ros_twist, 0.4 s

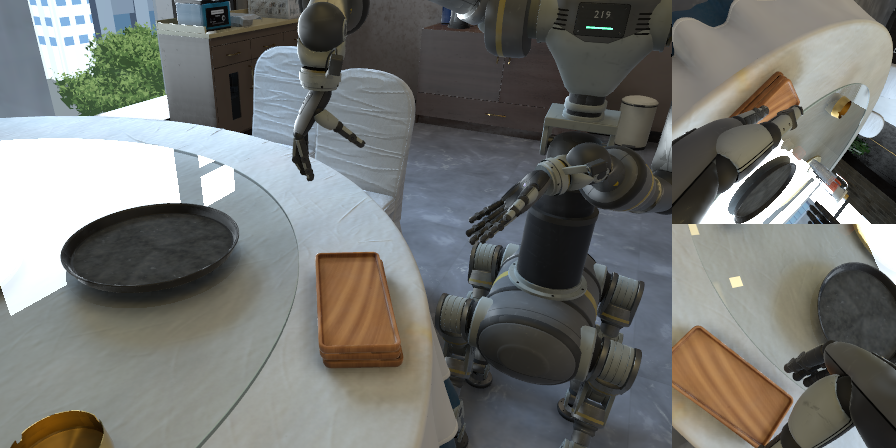R 621 -325 253, -24 51 -83, 42 -71 -56, 81, tips 13 -10 103, 18 89 104, 3 90 105, -11 90 102, -24 88 86. L 518 -94 212, 57 -72 39, -40 17 90, 41, tips 58 -73 73, 29 -122 79, 5 -132 81, -19 -125 78, -41 -104 69. Camera 1337 66 553, -78 -42 -46, -48 88 1

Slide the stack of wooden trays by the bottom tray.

right_twist: {linear: {x: 0.003, y: -0.002, z: -0.114}, angular: {x: 0.00, y: 0.04, z: 0.00}}
right_gripper: {position: 0.081}
right_thumb: {thumb_x: 0.000, thumb_y: 0.000, thumb_z: 0.000}
right_index: {index_x: 0.000, index_y: 0.000, index_z: 0.000}
right_middle: {middle_x: 0.000, middle_y: 0.000, middle_z: 0.000}
right_ring: {ring_x: 0.000, ring_y: 0.000, ring_z: 0.000}
right_little: {little_x: 0.000, little_y: 0.000, little_z: 0.000}
left_twist: {linear: {x: 0.001, y: 0.000, z: -0.111}, angular: {x: 0.00, y: 0.05, z: 0.00}}
left_gripper: {position: 0.042}
left_thumb: {thumb_x: 0.000, thumb_y: 0.000, thumb_z: 0.000}
left_index: {index_x: 0.000, index_y: 0.000, index_z: 0.000}
left_middle: {middle_x: 0.000, middle_y: 0.000, middle_z: 0.000}
left_ring: {ring_x: 0.000, ring_y: 0.000, ring_z: 0.000}
left_little: {little_x: 0.000, little_y: 0.000, little_z: 0.000}
